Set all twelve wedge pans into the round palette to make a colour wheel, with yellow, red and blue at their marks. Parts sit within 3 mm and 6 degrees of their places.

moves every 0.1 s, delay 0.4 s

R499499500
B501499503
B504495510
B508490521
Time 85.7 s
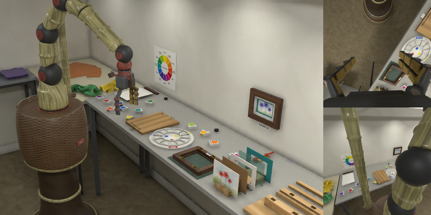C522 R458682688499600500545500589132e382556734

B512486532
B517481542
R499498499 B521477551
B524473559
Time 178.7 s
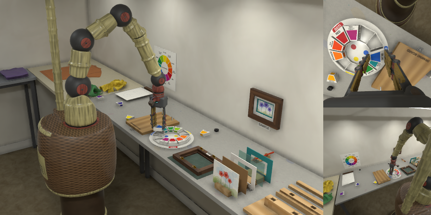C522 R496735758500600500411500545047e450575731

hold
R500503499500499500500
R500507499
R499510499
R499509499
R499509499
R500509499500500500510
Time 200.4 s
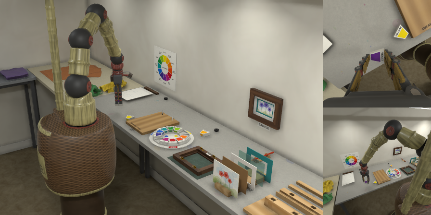C522 R435728833499600501498501400047e418577765

R539499440499515500500
R540499440499515499500
R539499439499516499500
R539498439499516499500
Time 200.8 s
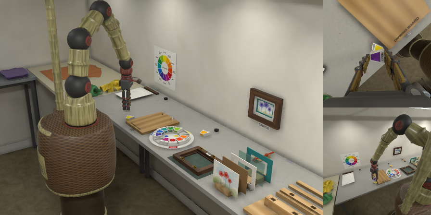C522 R451728808500600501475501403047e425572752

R540498440498516499500
R540498440498516499500
R539499440499516499500
R538501443499516499500
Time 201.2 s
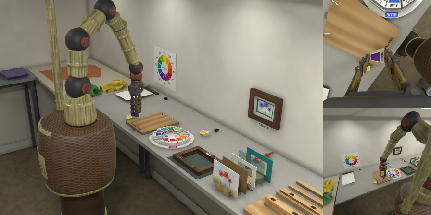C522 R467728784499600502454501411047e433569739

R536503447499515499500
R531507454498515499500
R525510462498514499500
R519512472499512500500
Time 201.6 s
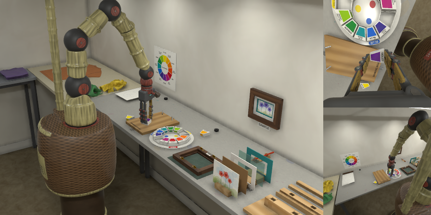C522 R483728760500600502435501424047e440568728

R513512480499509500500
R508509488499506499500
R504505494
hold
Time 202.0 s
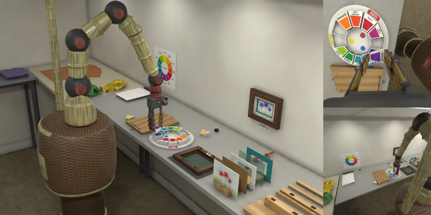C522 R495732742500600501421500439047e448571722

hold
hold
hold
R500499500
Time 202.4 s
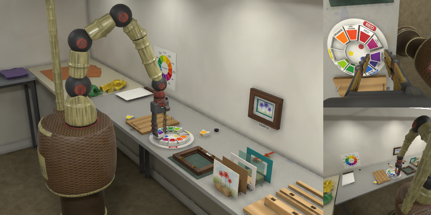C522 R497736738500600500417500445047e451574721

hold
R500499500
hold
hold
hold
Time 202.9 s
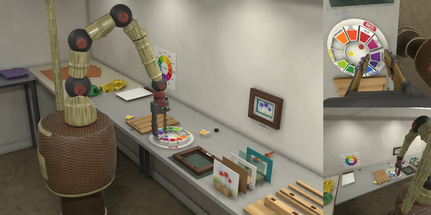C522 R498736738500600500417500445047e452574721

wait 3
R499501500
R498504500500501500500
R498507500
R499509499
R500510499
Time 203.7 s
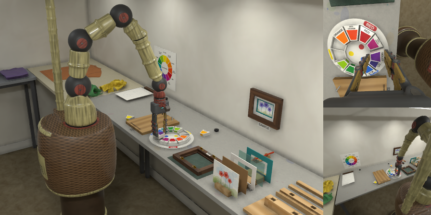C522 R498736738500600500417500445047e452574721

R499509499501500500510
R499506499501500500505
R499503499500500500509
hold
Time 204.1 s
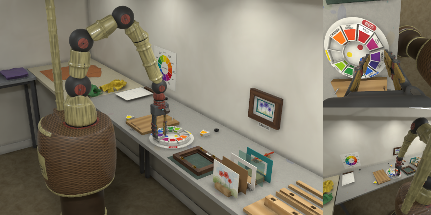C522 R497741739500600500416500445047e455577722

hold
hold
hold
hold
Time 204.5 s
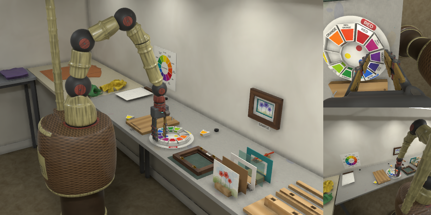C522 R497743739500600500416500445051e456578723

hold
hold
hold
R499494499
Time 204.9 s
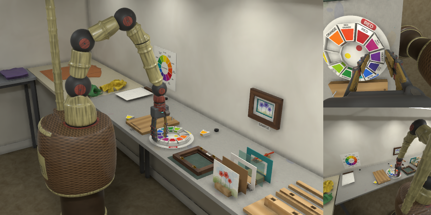C522 R497743739500600500416500445056e456578723

R498488501500502500500
R495478506500508500500
R490471513500516500500
R482470526501528500500
R474475538501538500500
R470483547501543501500
R467492551501545501500
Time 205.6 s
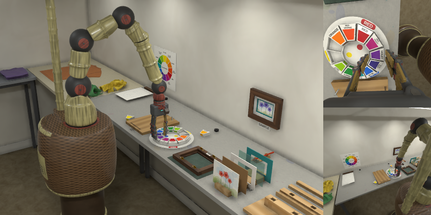C522 R496737740500600500412500452056e450573723

R466497552501546501500
R465499552501546501500
R465498552501545501500
R465499552502545501500
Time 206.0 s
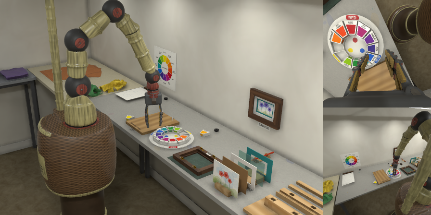C522 R486728756501600500400501504056e439568729

R465499552502545501500
R466499551502546501500
R467501549502546501500
R469504546502545501500
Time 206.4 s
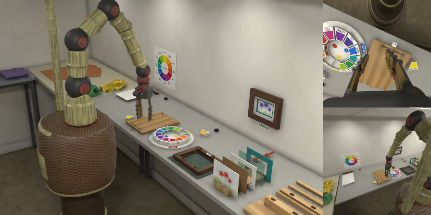C522 R472728778501600499423502564056e433569740

R473510539502544502500
R479514533502541501500
R484517523501534501500
R489516516501526501500
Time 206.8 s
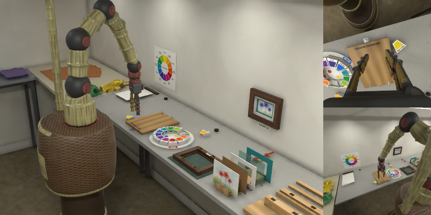C522 R458728799501600499478501597056e427572751

R493512508502516501500
R497507504502508500500
R498502500501503500500
hold
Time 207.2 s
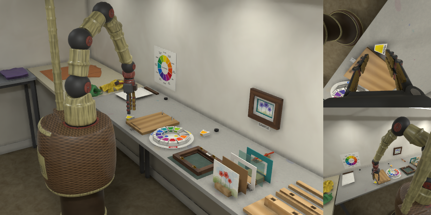C522 R450735811500600499531501595056e426578761

hold
R499505500
R498511501
R497516500
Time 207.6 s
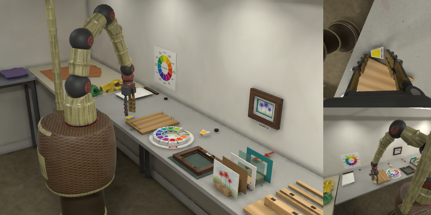C522 R449738813500600500542500591056e426579762

R499514500500500500490
R499509499
R500504499
hold
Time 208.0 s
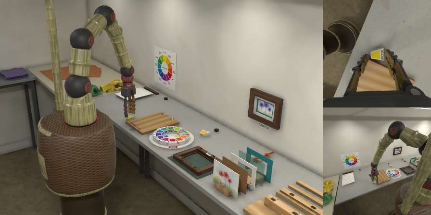C522 R448742814500600500542500591056e427582765

hold
hold
R499498499500500500494
hold
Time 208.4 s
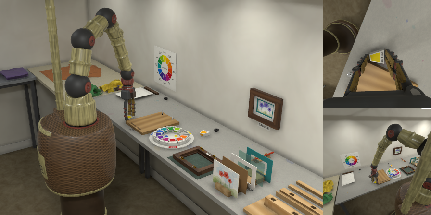C522 R448745814500600500542500591054e427584766

R500498499500500500492
hold
hold
R499499498500500500504
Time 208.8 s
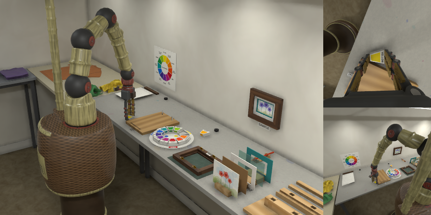C522 R448745814500600500542500591047e427584766

hold
hold
hold
hold
hold
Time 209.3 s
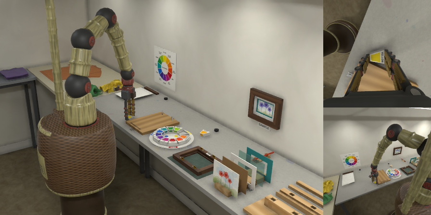C522 R448745814500600500542500591047e427584766

hold
R500493499
R500485498
R503473498501501500500
R507466494501502500500
R517464487500504500500
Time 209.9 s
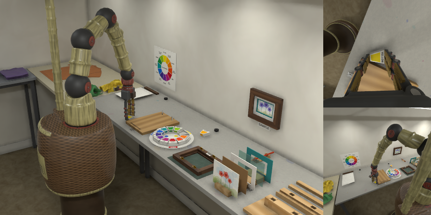C522 R448745814500600500542500591047e427584766

R529469479499506500500
R541480472499508500500
R549490467499509500500
R552497464500509499500
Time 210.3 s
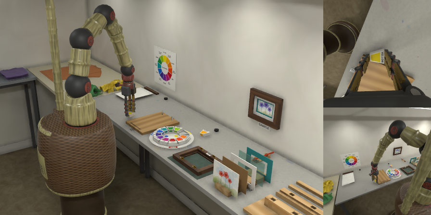C522 R450735813500600501543499590047e426576758

R553498464500509499500
R553499463499509499500
R553499463499509499500
R553499464499509499500
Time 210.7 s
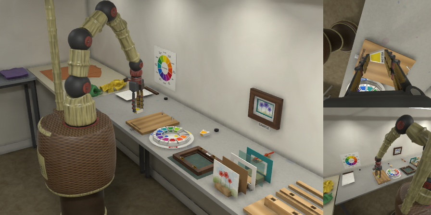C522 R468728801499600501553500585047e434573749

R553499464500509499500
R554499464500509499500
R553499463499509499500
R550500465499510499500
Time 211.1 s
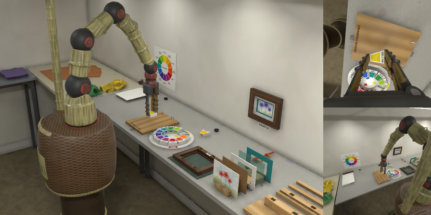C522 R489728787499600501564500577047e445575743

R547503468499509499500
R540507472499509499500
R533511477500508499500
R524513483500507498500
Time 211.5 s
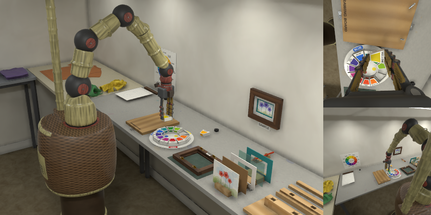C522 R511728773499600501573501568047e456578736

R517512488500505498500
R509509493500503499500
R504505496
R501501498
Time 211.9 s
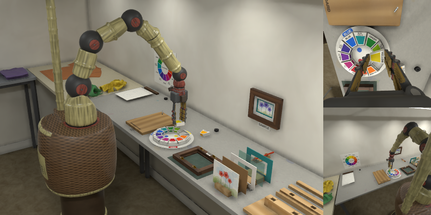C522 R527732762499600501581501558047e466583732

hold
hold
hold
hold
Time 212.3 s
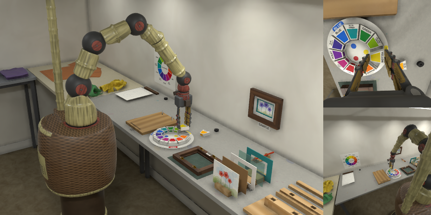C522 R531736760500600501583500555047e468586732

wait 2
R498500501500501500500
R497502503
R497505502
R499507500
R499508499
